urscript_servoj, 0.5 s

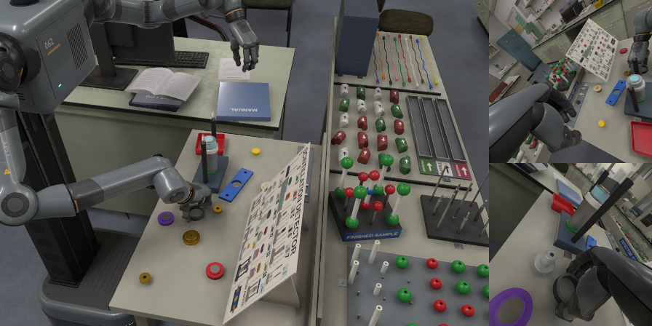R joints 14 40 -43 104 56 -52 -30, 479 -102 17, 0 0 -100, 37 93 0, 56, tips 17 10 124, 27 82 125, 6 82 125, -13 40 67. L joints 17 61 -3 118 76 -78 -6, 546 292 309, 0 0 -100, -76 65 0, 24, tips 17 -26 123, 25 -67 124, 6 -67 125, -13 -40 67. Torso joints 754. Base. Camera 769 -923 958, -13 74 -66, 98 18 2
servoj([0.2497, 0.7026, -0.7459, 1.8120, 0.9797, -0.9114, -0.5190]) # right
rq_move(107) # right
set_thumb([0.017, 0.010, 0.124]) # right
set_index([0.027, 0.082, 0.125]) # right
set_middle([0.006, 0.082, 0.125]) # right
set_ring([-0.013, 0.040, 0.067]) # right
servoj([0.2885, 1.0696, -0.0465, 2.0544, 1.3201, -1.3587, -0.1126]) # left
rq_move(191) # left
set_thumb([0.017, -0.026, 0.123]) # left
set_index([0.025, -0.067, 0.124]) # left
set_middle([0.006, -0.067, 0.125]) # left
set_ring([-0.013, -0.040, 0.067]) # left
set_torso([0.754])
set_base([0.000, 0.000, 0.0000])

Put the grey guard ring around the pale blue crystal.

servoj([0.2504, 0.7022, -0.7463, 1.8108, 0.9795, -0.9120, -0.5188]) # right
rq_move(160) # right
set_thumb([0.017, 0.020, 0.123]) # right
set_index([0.026, 0.075, 0.125]) # right
set_middle([0.006, 0.075, 0.124]) # right
set_ring([-0.013, 0.040, 0.065]) # right
set_base([0.000, 0.000, -0.0004])
